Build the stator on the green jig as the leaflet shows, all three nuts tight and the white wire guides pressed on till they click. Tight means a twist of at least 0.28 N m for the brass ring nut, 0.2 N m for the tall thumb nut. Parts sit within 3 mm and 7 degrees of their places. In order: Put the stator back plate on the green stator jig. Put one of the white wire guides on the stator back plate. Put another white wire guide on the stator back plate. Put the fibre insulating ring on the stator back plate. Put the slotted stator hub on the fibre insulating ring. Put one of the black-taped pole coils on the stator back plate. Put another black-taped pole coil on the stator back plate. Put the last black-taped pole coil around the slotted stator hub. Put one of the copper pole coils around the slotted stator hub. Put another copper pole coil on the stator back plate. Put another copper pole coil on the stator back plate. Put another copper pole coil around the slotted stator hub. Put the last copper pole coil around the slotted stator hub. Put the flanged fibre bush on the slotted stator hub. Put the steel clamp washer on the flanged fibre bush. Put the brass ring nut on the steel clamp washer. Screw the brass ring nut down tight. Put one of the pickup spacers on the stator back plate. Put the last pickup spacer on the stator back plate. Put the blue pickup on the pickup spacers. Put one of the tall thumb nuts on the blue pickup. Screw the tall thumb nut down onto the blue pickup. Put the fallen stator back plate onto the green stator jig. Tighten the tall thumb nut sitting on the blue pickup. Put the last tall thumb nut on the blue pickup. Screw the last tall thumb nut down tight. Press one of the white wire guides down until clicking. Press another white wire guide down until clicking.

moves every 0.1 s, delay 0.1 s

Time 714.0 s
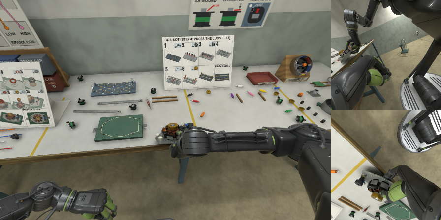C546 R515628335474539588511592463026t515528624i524568626m506568625r490543556l478542551e595583301 L453654273545586477411542483000t515456624i524450625m506450624r490457556l478458551e372581235 E494546

R502508493511500504500
R502507494511500504500
R502503496507500503500
hold
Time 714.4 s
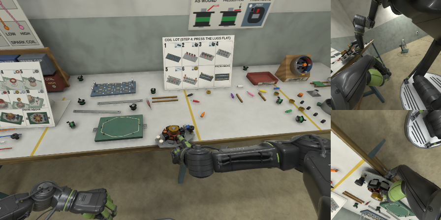C546 R516632333472524593505597477026t515528624i524569626m506569625r490543556l478542551e598588296 L453654273545586477411542483000t515456624i524450625m506450624r490457556l478458551e373581235 E494546

R501498499501500500500i498482494
hold
hold
Rm499483493
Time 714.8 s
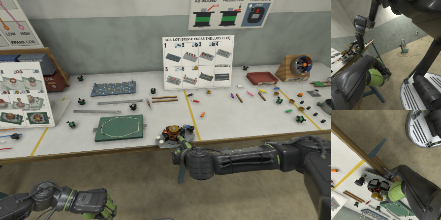C546 R516632333472523593505597478026t515528624i524568626m506569625r490543556l478542551e598589295 L453654273545586477411542483000t515456624i524450625m506450624r490457556l478458551e373581235 E494546

hold
hold
Rm500483493
hold
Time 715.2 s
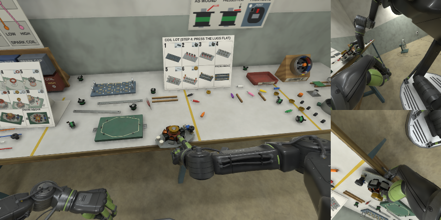C546 R516632333472523593505597478026t515528624i524569626m505568625r490543556l478542551e598589295 L453654273545586477411542483000t515456624i524450625m506450624r490457556l478458551e372581235 E494546

hold
hold
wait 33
R501503497506500502500t504528489m499482492
R502509496510500503500
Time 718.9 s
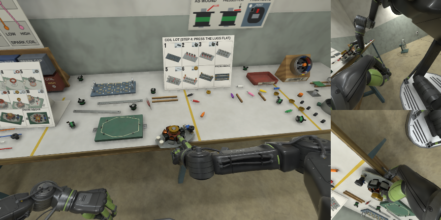C546 R516632333472523593505597478026t515528624i524568625m506568625r490543556l478542551e598589295 L453654273545586477411542483000t515456624i524450625m506450624r490457556l478458551e372581235 E494546

R502510496511500503500t504528490
R502509496510500503500
R501507497509500503500m500483493
R501506497507500502500
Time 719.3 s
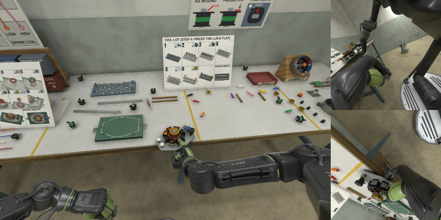C546 R516636332472508596501600492026t515528624i524568625m506568625r490543556l478542551e599594291 L453654273545586477411542483000t515456624i524450625m506450624r490457556l478458551e372581235 E494546

R501504498505500502500
R501503498504500501500
hold
hold
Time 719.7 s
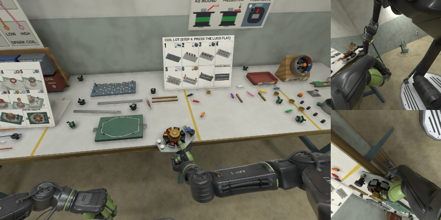C546 R517639332472499596499600501026t515527624i524568625m507568625r490543556l478542551e599597288 L453654273545586477411542483000t515456624i524450625m506450624r490457556l478458551e373581235 E494546

hold
Rt504529489
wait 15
Rt505529489
hold
hold
L500495500t501496498i499500500m500498500r500501501l500501501
L498490500t500515502i501484502m501488501r500503503l501502505
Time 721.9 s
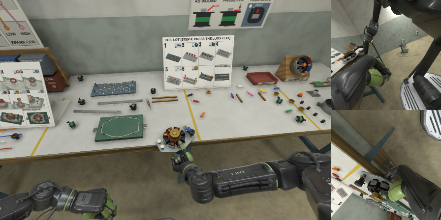C546 R517639332472499596499600501026t516527624i525568625m507568625r490543556l478542551e599597288 L453654273545586477411542483000t515456624i524450625m506450624r490457556l478458551e373581235 E494546

L496483501t500529502i501472501m501470502r500502506
L494477502t500530501i501472500m500475501l501502506
L492469504t500521499i499483498m500481499r500500503
L490461505i499491499r500500502
